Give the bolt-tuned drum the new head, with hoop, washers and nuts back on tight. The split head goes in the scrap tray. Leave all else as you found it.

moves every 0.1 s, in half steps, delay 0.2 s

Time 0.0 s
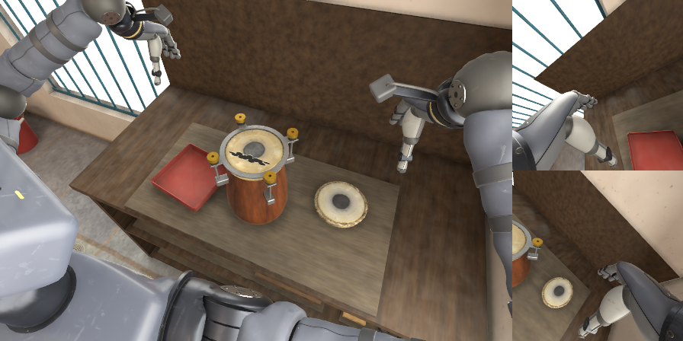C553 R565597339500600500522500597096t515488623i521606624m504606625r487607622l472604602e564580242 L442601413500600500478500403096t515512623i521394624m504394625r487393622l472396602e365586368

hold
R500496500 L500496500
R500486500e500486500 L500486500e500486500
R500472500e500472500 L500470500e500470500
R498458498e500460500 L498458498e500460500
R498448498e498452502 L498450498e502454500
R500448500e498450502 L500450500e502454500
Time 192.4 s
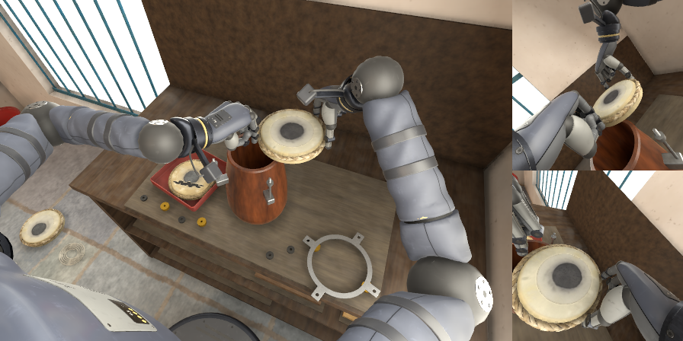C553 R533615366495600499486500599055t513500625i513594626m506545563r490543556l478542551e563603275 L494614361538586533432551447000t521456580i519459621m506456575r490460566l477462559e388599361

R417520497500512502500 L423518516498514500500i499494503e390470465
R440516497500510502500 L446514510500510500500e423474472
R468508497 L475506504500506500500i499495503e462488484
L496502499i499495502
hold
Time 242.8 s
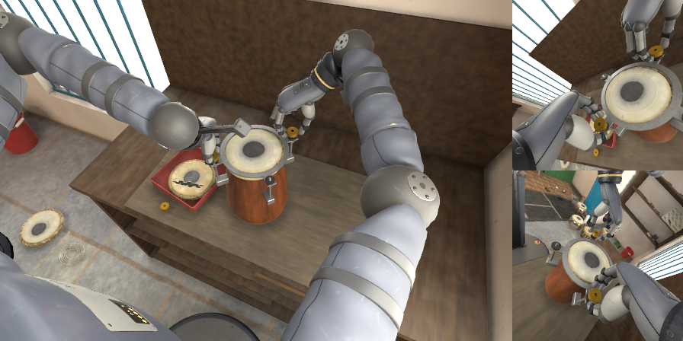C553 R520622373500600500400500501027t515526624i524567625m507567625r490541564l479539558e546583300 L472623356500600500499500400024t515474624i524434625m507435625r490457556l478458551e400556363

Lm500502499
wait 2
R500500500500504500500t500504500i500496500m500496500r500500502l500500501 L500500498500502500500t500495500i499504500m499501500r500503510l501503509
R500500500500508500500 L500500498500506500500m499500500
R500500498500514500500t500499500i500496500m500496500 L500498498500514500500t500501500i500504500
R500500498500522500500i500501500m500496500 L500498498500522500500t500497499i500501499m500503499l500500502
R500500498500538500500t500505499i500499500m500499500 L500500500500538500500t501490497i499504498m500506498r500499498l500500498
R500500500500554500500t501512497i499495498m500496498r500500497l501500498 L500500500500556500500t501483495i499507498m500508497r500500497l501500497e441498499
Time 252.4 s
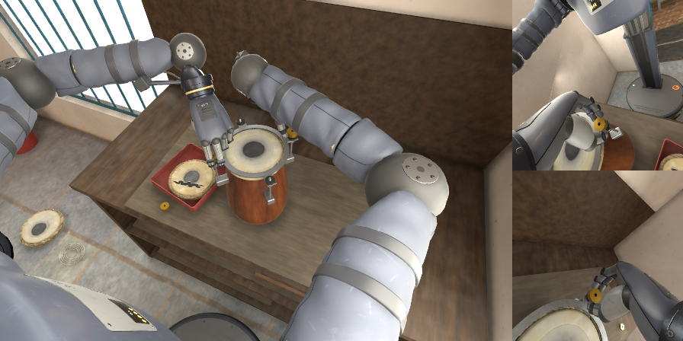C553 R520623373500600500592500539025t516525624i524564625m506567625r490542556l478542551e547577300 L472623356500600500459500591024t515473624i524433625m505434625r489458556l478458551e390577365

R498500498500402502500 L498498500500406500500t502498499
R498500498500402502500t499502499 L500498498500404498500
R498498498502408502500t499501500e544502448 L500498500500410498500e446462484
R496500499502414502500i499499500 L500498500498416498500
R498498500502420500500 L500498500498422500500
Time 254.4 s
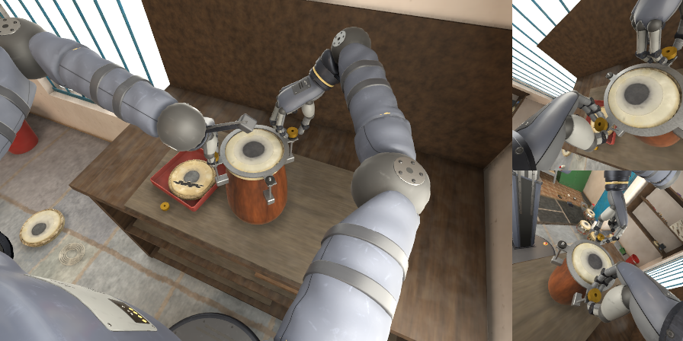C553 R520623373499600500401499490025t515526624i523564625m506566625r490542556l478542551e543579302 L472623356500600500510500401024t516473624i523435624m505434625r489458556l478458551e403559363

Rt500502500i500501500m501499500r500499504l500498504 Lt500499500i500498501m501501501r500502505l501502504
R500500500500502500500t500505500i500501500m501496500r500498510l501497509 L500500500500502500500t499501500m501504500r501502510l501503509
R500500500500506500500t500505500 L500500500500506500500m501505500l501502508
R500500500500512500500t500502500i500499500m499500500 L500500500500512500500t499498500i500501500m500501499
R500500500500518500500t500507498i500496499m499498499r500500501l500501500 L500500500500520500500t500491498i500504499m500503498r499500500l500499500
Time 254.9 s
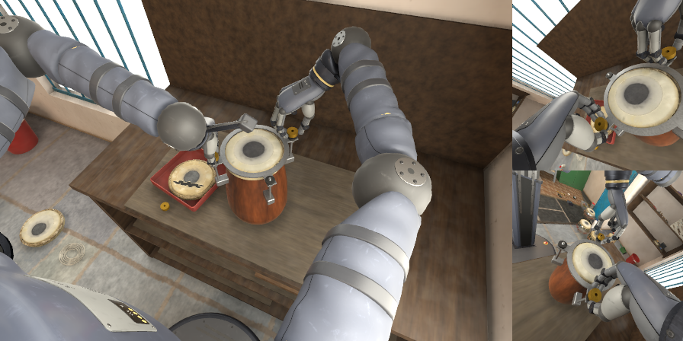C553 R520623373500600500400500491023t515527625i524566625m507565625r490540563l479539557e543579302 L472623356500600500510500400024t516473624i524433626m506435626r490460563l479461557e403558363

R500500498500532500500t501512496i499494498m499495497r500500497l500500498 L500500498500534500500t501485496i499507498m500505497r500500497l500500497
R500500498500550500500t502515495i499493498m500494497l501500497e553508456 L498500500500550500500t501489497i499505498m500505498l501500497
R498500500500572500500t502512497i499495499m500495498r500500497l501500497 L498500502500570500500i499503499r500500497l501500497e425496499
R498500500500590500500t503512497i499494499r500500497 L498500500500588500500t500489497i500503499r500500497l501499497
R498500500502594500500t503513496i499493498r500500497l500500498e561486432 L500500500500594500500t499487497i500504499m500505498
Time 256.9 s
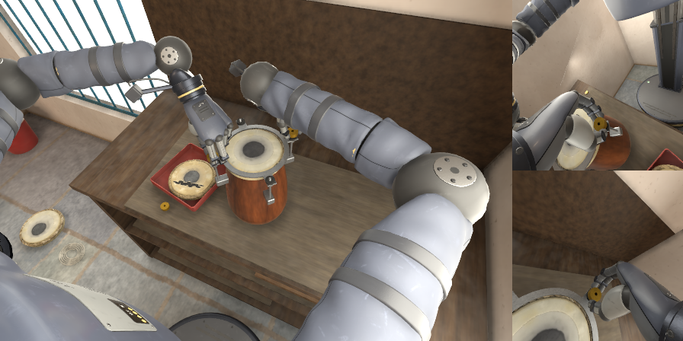C553 R520623373500600501583500555020t515529624i524564625m506564625r490543556l478542551e552572295 L472623356500600499445501583020t516471624i524436625m506435625r490457556l478458551e383576364

Lt500485496m500507498
Lt500487497i499504499m500506498
Rt503512496i499494498m500496498 Lt501486496
Rt501506498i499497499m500498499 L500500498500498500500t500493498i500502499m500503499
R502500500500496500500t500500501i500501500m500501500 L500500498500496500500t500501500i501500500m500500499
R502500500500488500500t500499500i500502500m500502500 L500500500500490500500t500502500i500498500m500498500
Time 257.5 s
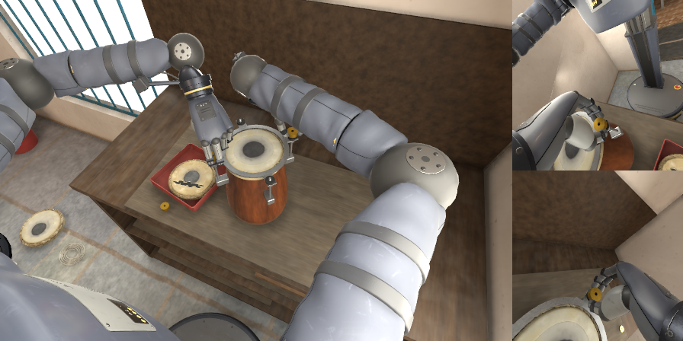C553 R520623373500600500592500539020t515529624i524564625m506564625r490543556l478542551e547572300 L472623356500600500461500592020t516471624i523436625m506436625r490457556l478458551e389577365

R500500498500482500500t500499500i500502500m500502500e509500495 L500500500500482500500e484492500
R500500498500468502500e523494481 L500500500500468500500
R500500500500452502500 L500500500500452500500
R500498500500432500500 L500500500500432500500t500499500
R500500498500414500500e553498447 L500500500500412500500
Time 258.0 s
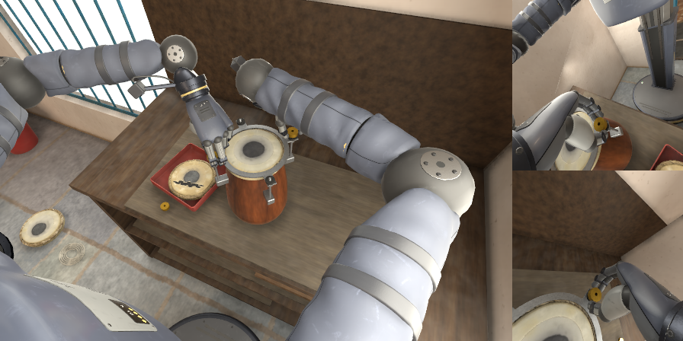C553 R520623373500600500583501556025t515527624i524567625m506566625r490543556l478542551e550572297 L472623356500600500444500583024t516473624i523434625m506434625r490457556l478458551e385576364

R500500498502408500500 L500500500500406500500e438468484
R500498498502412502500 L500498500500412500500e454452485
R502498500500416502500 L500498500500418500500
R502502500500422502500e526508465 L500500500500422498500i500501500
R500500502502426500500i500499500 L500500502500426498500e495466495
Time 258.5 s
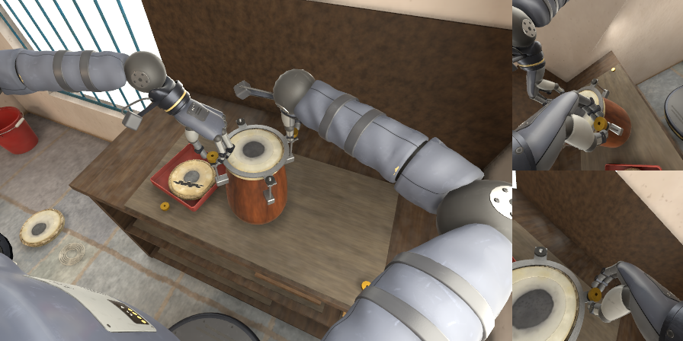C553 R520623373500600499521501598025t515527624i524567625m506566625r490543556l478542551e562571285 L472623356499600501402499521024t516473624i523434625m506433625r490457556l478458551e371569361

R498500500502426500500 L500500500498426500500
R500500500500422500500 L500500498498422500500
R504500501500420500500 L502500500500418500500e537490510
R502502500500414500500 L502500502500414500500
R500502500500410500500 L500500502500408500500
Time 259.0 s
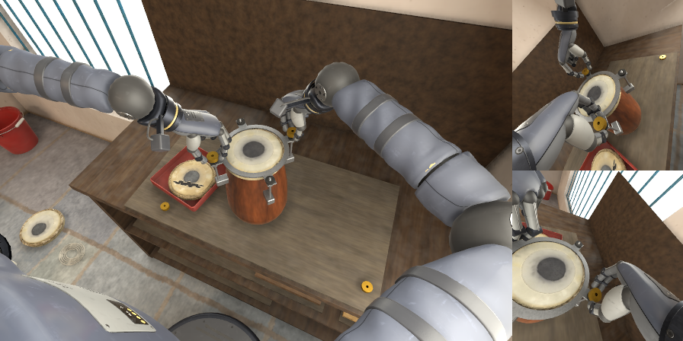C553 R520623373500600499453501588025t515527624i524566625m506566625r490543556l478542551e566575280 L472623355500600500411500453024t515473624i524434625m506433625r490457556l478458551e371563360

R498500500500404500500 L500500500500404500500e591488514
R498498500500400500500 L502498500500402500500
R498500500502406500500 L502498500500406502500
R498500500500418500500e423482569 L500500500500416502500e589498499
R500500500500444500500 L500500500500444502500t501498499
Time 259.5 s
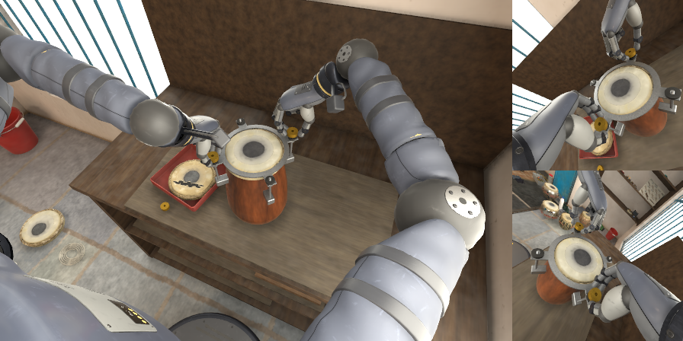C553 R520623373500600499405500532025t515527624i524566625m506566625r490543556l478542551e555581292 L472623356501600500468500405024t515474624i524434625m506434625r490457556l478458551e390560364

R500498500500474498500 L500500498500474500500
hold
L500500500
Rm500501501r500499502l500499502 Lt501501500m500501500r500501502l500501502
R500500500500502500500i500496500m500496501r500498510l501497509 L500500500500502502500t500502501i500504500m500505500r500502510l501503509
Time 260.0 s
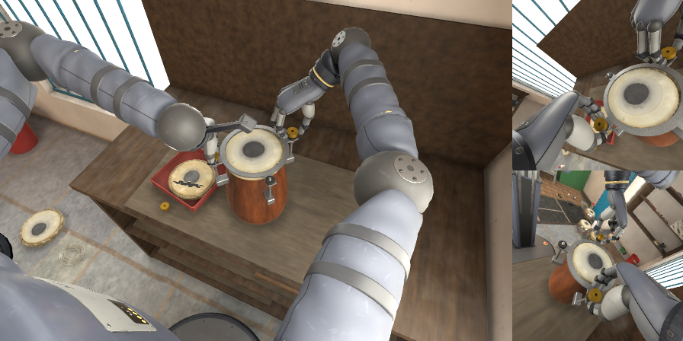C553 R520623373500600500400500490025t515526624i524566625m506566625r490543556l478542551e543578302 L472623356500600500510500401024t515473624i523435625m506434625r490457556l478458551e403560364

R500500500500504500500l501498508 L500500500500506500500r500502510
R500500500500512500500i500496500m500495500 L500500500500512500500i500502500m500505500
R500500500500518500500i499500500m500499499 L500500498500518500500t500496499m500501499r500500502
R502500500500532500500t501508498i499498499m500496498r500500499e537498469 L500500498500532500500t501490498i499503499m500503498r500500498l500499498
R502500500500548500500t502515496i499495498m499493497r500500497l500500497 L500502498500548500500t501485496i499507498m499505497r500500497l501500497
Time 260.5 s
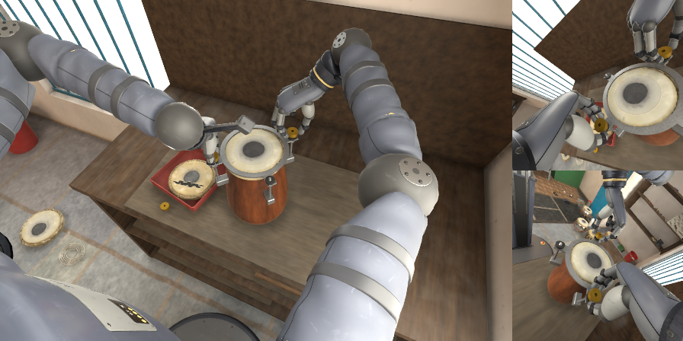C553 R520623373500600500400500496023t515526624i524563625m507564626r490540566l479539559e545579301 L472623356500600500504500400023t515475625i524437625m506438626r490460566l479461560e401560364

R502500498500568500500t502518495i499492497m499491496 L500500498500568500500m499506498r500500497l501500497
R502500500500588500500r500500497l501500497 L500500500500586500500t500486497i499509498m500507498r500500497l501499497e410502494
R500498500502594500500t502515496i499492498r500500497l501501498 L500500500500594500500r500500497l501500497
R500498498502592500500m500491497l501501498e547472444 L500500498500592500500t500490498i499507498m500505498r500500497l500500498
R500498498502586500500r500500497l500500498 L500500498498586500500t500488496i499508497m500506497r500500497l500500498
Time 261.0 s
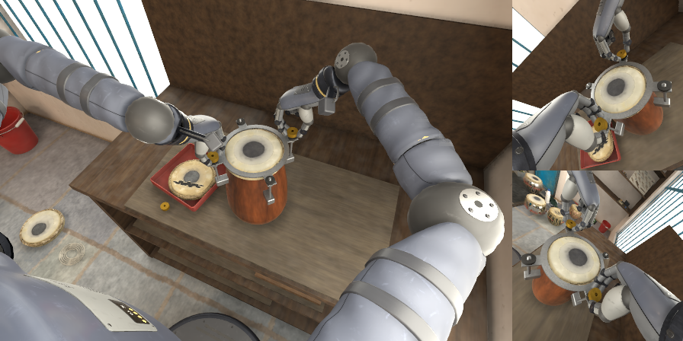C553 R520623373500600499415501552020t515529624i524563625m506563625r490540562l479539556e558579289 L472623356500600500448500414019t516472624i524437626m506438625r490460562l479461556e387560363

R500498500500582500500l500500498 L498502500498582500500t501486496i499509497m500507497l500500498e444498485
R500500498500580500500r500501497l500500498 L498502498500580500500t501484495m500507497r500499497l500499498
R500500498500578500500 L498500498500576500500t501485496e477496492
R500500498500576500500r500501498l500501498e493484509 L498500500498574500500l500499499
R500498498500576500500 L498500500498574500500r500499499l500499499e499526504
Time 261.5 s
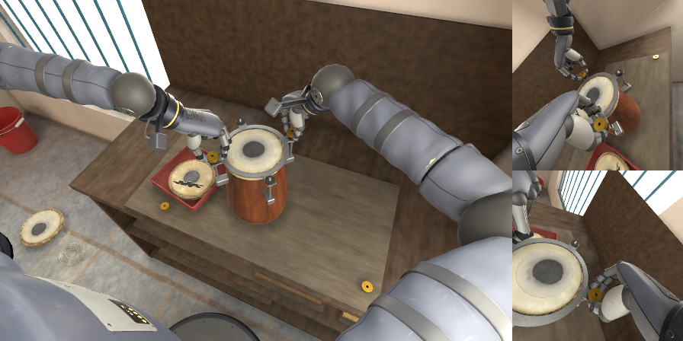C553 R520623373500600500474500597020t515529624i524563625m506564626r490541558l479540553e565570280 L472623356499600501403500474019t515472624i524437625m506438625r490459558l479460552e370561360

R500500500500580500500r500501498 L500500498498578500500e508566511
R500500500500584500500e483490522 L498500500500584500500e528582514
R500500500498592500500e456490550 L498500500500592502500t500488497m500506498r499499499l500499499
R500500500498598500500 L498500500500598502500t500490498i498508498m500506498
R500500500498596500500 L498500500498596500500t500489497i498510497
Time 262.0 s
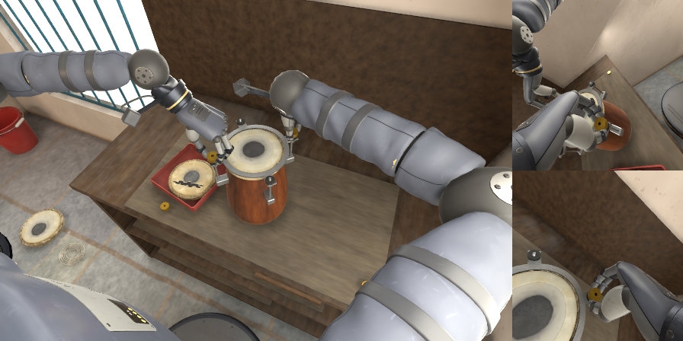C553 R520623373499600501545500589020t515529624i524563625m506564626r490542556l478541551e561567286 L472623356500600501410500544019t516471624i524436626m506438625r490458556l478459551e372572361

R500500500500584500500e442498552 L498500500498586500500t500487496m499508497r500499500
R498500500500560498500 L498500500500560502500t500486496i498511497
R498498498500528498500 L498500500500528502500
hold
L498500500
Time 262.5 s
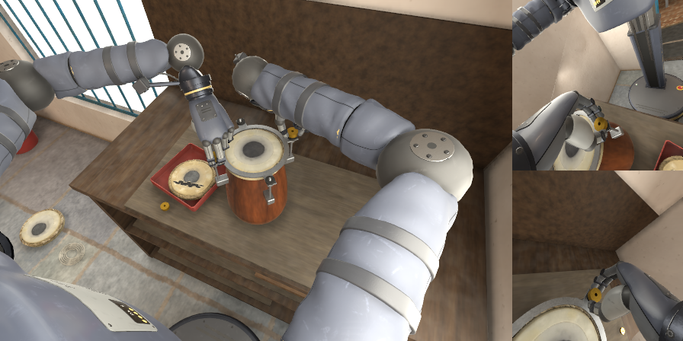C553 R520623373500600501592500539020t515528624i524563625m506563625r490542556l478541551e547566299 L472623356500600500460501592019t515471624i524436626m506438625r490457556l478458551e389578365

L498500500502500500500
Rt500516496r499501500l500501500
hold
R500500500500498500500t500508498i499496499m500496498 L498500500500498502500t500493498i500505498m500504498
R500500500500496500500t501500500i500499500m500499500r501499500l500499500 L498500500500496500500t501500500i500501500m500501500
R500500500500490500500t500499500i500502500m500501500 L498500500500490500500t500501500i500498500m500499500
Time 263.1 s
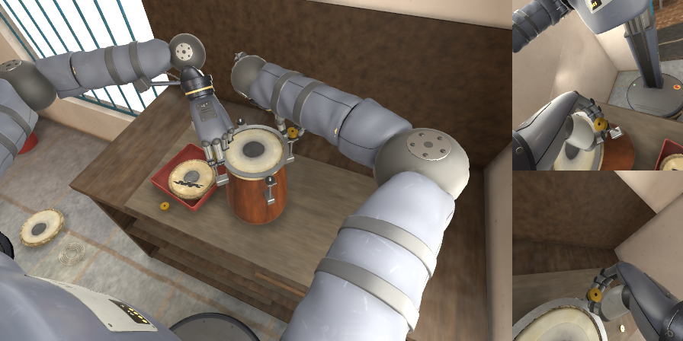C553 R520623373500600501592500538020t515529624i524563625m506563625r490543556l478542551e546566300 L472623356501600500462500592019t515471624i523436626m506438625r490457556l478458551e389578365

R498500500500482500500t500498500i500503500m500503500 L498500502500482500500t500502500i499497500m500497500
R498500500500470500500m500502500 L498500500500468500500t500502500e474490498
R500500500500454500500i500501500 L500500500500452500500i500499500
R500498500500434500500t500501500i500501500m500502500r500500501l501500501 L500500500502434500500t500499500
R500498498500414500500e555500448 L500500498502416500500t500499500
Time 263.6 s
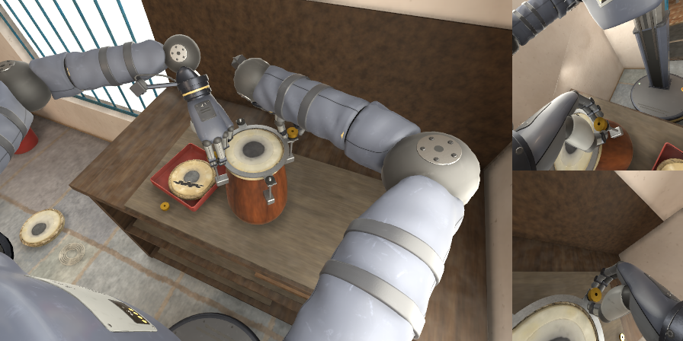C553 R520623373500600500586500551025t515526624i524566625m506566626r491542556l478541551e549566298 L472623356500600500449500586025t515474624i523433626m506435625r490457556l478458551e386577364

R500500498500408502500 L500498498500408500500
R502500498500412502500 L500498498498410500500e452458485
R500500500500416500500r499499504l500499504e535510457 L500500500498416498500
R500498502502420500500e525500467 L500498500500420498500i500499500m500499500r500501501l500501501e477468490
R502498502502424502500i500501500l500499502 L500498500500424500500r500502502l501502502e497468495
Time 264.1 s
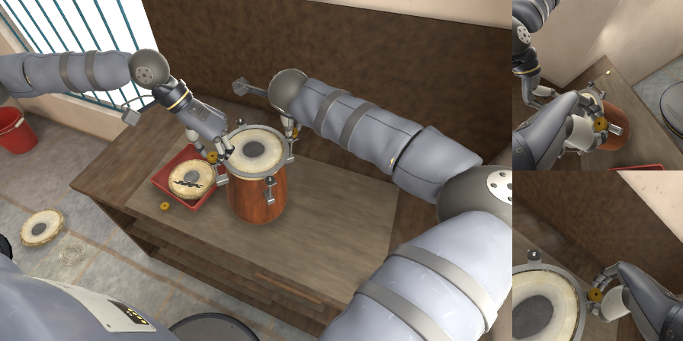C553 R520623373500600499531501595026t515527624i524566625m506568626r491542557l479541552e561567285 L472623356499600500405499530025t515473624i523433626m506434625r490457556l478458551e371571361

R502502498500424502500r500500502l500500502 L500502500500424500500
R502500500500424500500r500500502e505524495 L502500500500422500500r500500502
R502500500500422500500r500499503 L502500500500420500500l500500501
R500500502500418500500r500499503l500500502 L502500500500416500500i500501500r500500502l500500503
R498502500500412500500r500500502e470564538 L500500500500412500500m500499500l500501503
